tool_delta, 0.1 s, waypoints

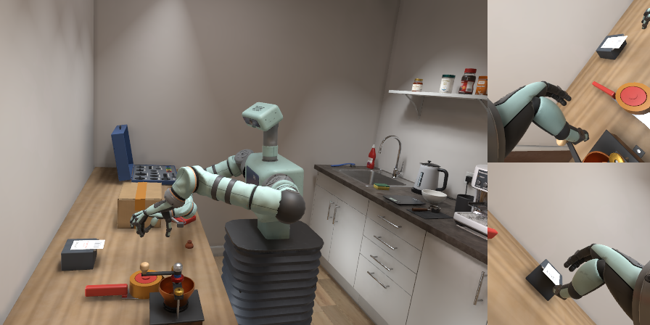R -362 587 1294, -60 77 -22, -72 -64 -28, 38, tips 13 15 105, 18 64 106, 4 66 105. L -223 453 976, 0 100 0, 100 0 9, 61, tips 12 -3 104, 18 -76 105, 3 -76 105. Base. Camera 733, 2 21 98, 100 -9 0

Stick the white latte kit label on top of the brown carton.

R477556559481494508491t500506500i500494500m500495500 L500500500500500500501t500500500i500500500m500499500 B500500500
